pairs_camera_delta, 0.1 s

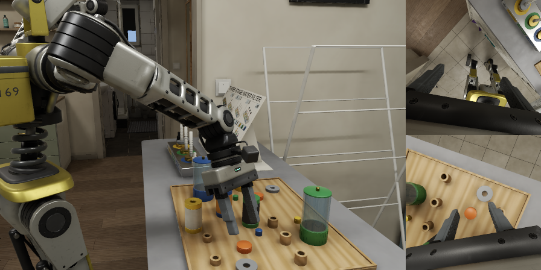R 82 175 649, 27 96 -4, -71 17 -68, 57. L -379 -259 1210, 0 97 25, 71 17 -68, 110. Base. Camera 414, 0 -97 -25

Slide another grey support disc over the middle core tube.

R: position x=+0 y=+30 z=-29 rotation rx=+0.0 ry=+1.3 rz=+0.2 | L: position x=+0 y=+0 z=+0
